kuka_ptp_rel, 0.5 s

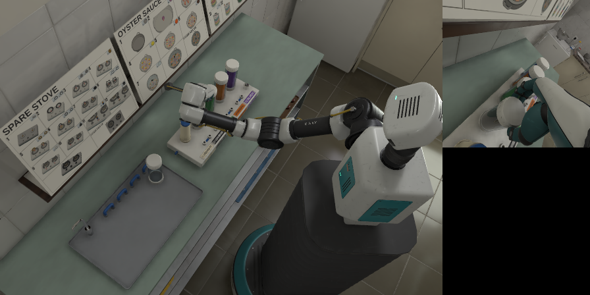R joints 40 13 64 -28 -109 90, 507 -448 186, -1 0 -100, -29 -96 0, 50, tips 7 15 124, 25 80 125, 6 79 125, -11 43 56, -22 42 51. Torso joints 452. Base. Camera 491 520 1485, -5 -51 -86, -100 -2 8

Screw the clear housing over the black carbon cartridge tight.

PTP_REL {A1 -0.10, A2 0.03, A3 0.23, A4 0.03, A5 -0.10, A6 -0.03}
GRIP(68.1)
SET_thumb({thumb_x 2.8, thumb_y -12.0, thumb_z 1.0})
SET_index({index_x -0.4, index_y 8.6, index_z 0.1})
SET_middle({middle_x 0.9, middle_y 11.8, middle_z 0.2})
SET_ring({ring_x -0.2, ring_y -1.6, ring_z 5.2})
SET_little({little_x 0.0, little_y -1.6, little_z 4.8})
